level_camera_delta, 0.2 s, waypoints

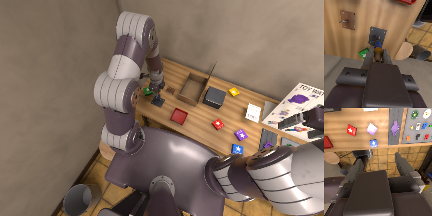R 510 482 137, 0 100 0, 94 0 -35, 94. L -32 697 442, 0 100 0, -42 0 -91, 26. Base. Head 20 64. Camera 1633, 0 90 43, 100 0 0

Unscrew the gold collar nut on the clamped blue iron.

R500500500500500500500 L499500500501437500474 E499500
